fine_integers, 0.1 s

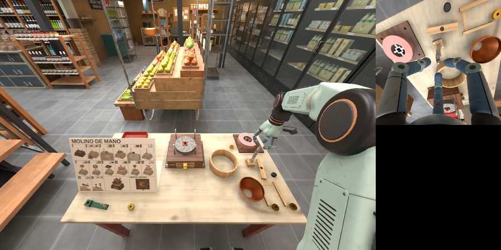R 492 -185 205, 1 0 -100, -65 76 0, 33, tips 0 -26 146, 20 12 146, -20 12 146. Base. Head 0 41. Camera 59 210 717, 75 0 -66, 0 -100 0
49222,-18515,20549,-10817,29451,-56,3273,0,-2601,14635,2024,1190,14601,-2039,1189,14596,0,0,0,-14,7221

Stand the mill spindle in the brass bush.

49289,-18490,20567,-10713,29489,-31,3542,0,-2629,14656,2202,1322,14660,-2278,1331,14655,4,20,0,-20,7222
